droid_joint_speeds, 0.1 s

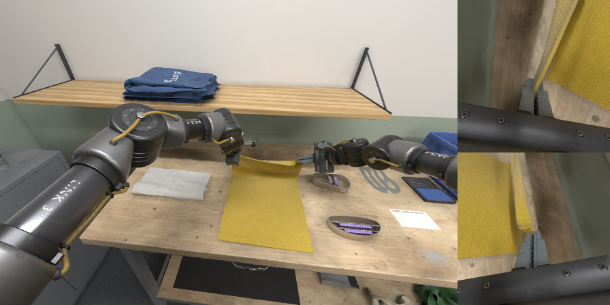R joints 94 35 -116 67 -14 20 -146, 773 -226 274, 53 60 -59, 74 1 68, 3. L joints 99 -1 -117 55 -49 -10 -121, 782 42 267, 64 -6 -77, -77 1 -64, 3. Torso joints 765. Base. Head 6 34. Camera 138 9 732, 82 8 -57, 10 -100 0

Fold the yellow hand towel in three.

[0.09, 0.12, -0.17, 0.29, -0.02, 0.17, -0.36, 0.99, 0.03, 0.03, 0.10, 0.09, -0.33, 0.34, 0.06, 1.00, 0.000, 0.000, 0.000, 0.00, 0.00, 0.00]
